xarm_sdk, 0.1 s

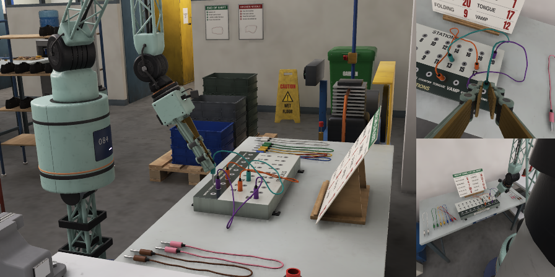R 652 -238 151, 49 3 -87, 16 -99 5, 14. Base. Camera 1191 -1620 633, -35 90 -26, 94 35 -4
arm.set_servo_cartesian([652.4, -237.6, 150.9, 176.8, -29.2, 10.7])
arm.set_gripper_position(65)
base.move(0.0, 0.0, 0.0)

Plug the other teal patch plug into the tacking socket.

arm.set_servo_cartesian([650.1, -239.5, 131.9, 179.3, -30.8, 8.4])
arm.set_gripper_position(0)
base.move(0.1, 0.0, 0.0)
